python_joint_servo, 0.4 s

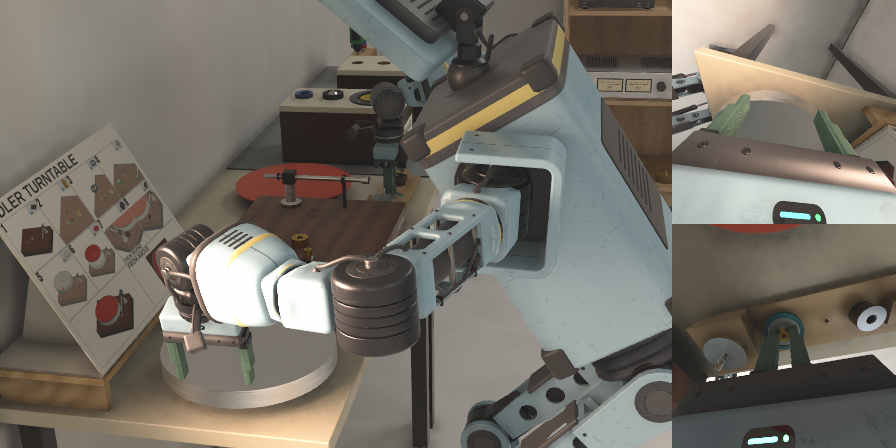R joints 98 94 -81 113 86 -76 20, 372 -515 36, -1 0 -100, 0 -100 0, 16. L joints 125 78 -96 109 100 -79 121, 457 390 100, 1 -22 -98, 100 2 1, 90. Torso joints 330. Base. Camera -40 1573 856, 23 -89 -39, -97 -23 -5
right.servo_j([1.710, 1.640, -1.414, 1.968, 1.497, -1.323, 0.342])
right.gripper.move(0.016)
left.servo_j([2.174, 1.353, -1.678, 1.903, 1.745, -1.380, 2.116])
left.gripper.move(0.090)
torso.move(0.330)
base.move(0.000, 0.000, 0.000)

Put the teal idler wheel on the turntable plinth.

right.servo_j([1.720, 1.648, -1.395, 1.976, 1.510, -1.350, 0.340])
right.gripper.move(0.000)
left.servo_j([2.174, 1.354, -1.678, 1.903, 1.745, -1.380, 2.115])
